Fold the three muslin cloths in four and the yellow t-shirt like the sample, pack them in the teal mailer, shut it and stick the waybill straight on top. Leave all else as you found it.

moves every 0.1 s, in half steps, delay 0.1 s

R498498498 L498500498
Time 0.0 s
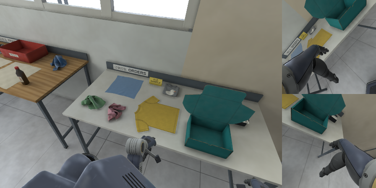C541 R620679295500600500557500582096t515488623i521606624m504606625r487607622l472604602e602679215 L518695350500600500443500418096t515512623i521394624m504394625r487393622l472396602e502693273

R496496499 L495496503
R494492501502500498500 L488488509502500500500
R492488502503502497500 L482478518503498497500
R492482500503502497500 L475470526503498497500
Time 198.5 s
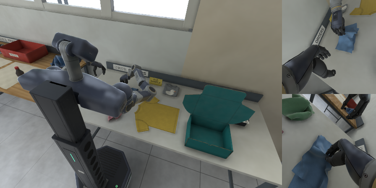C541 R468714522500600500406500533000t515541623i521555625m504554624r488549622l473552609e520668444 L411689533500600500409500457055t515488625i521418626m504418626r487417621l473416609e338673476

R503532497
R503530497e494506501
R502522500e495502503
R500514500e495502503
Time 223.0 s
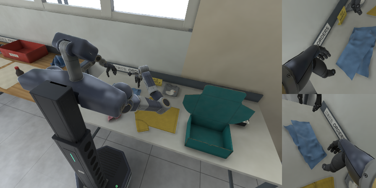C541 R499694504500600500474500597055t515511625i521582625m504582625r487582621l472584609e541671415 L437694538500600500420500441050t515486625i521421626m504421625r487420622l472419610e356674485

hold
R499498496 L499498496
R500500498500500500500
hold
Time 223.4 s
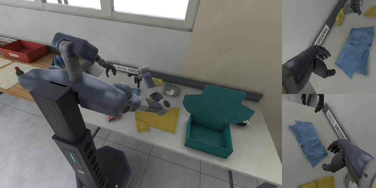C541 R499694503500600500473500596055t515511625i521582625m504582625r487582621l472584609e541671414 L437694537501600500419500442050t515486625i521421626m504421625r487420622l472419610e355675485

Rt500505500i500496500m500496500r500496500l500495500 Lt500498500i500501500r500502500l500501500
R498502498500502500500t500504500i500498500m501499500 L500500490500502500500t501493500i500503500m500501500
R498508500t500508499i500496500m501498500 L502504481500504500500t500498500i500502500m500502500
R500514502500504500500t500501500i500499500l500499500 L506508472502508500500
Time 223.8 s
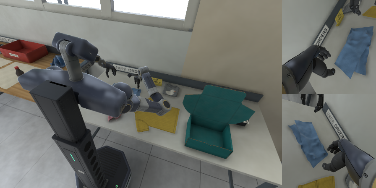C541 R499695503500600500474500596049t515516624i521579625m504580625r487579621l472580609e541672414 L437694536501600500418500443044t515482625i521423626m504422625r487422622l472420610e355676484

R500518502502508500500t500504499i500497499m500498500 L509510465502510500500e494508493
R500522502502508500500t500499500i500499500 L511514459500510500500
R501526504502508500500 L513516454500512500500
R501528504500510500500 L511520455500514500500
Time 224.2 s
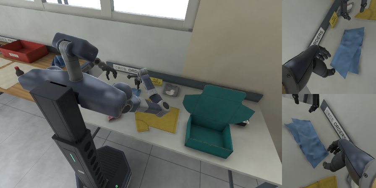C541 R499699504500600501478499598045t515518624i521577625m504578625r487578621l472580609e540674413 L439697529501600501414501449045t515483625i521423626m504423625r487422622l472420610e354678482

R501526504500510500500 L509522459500512500500
R500526502502510500500 L508522463500512498500
R500528502502510500500e495512495 L509522467500514498500
R500528502500508502500 L508526470500514500500
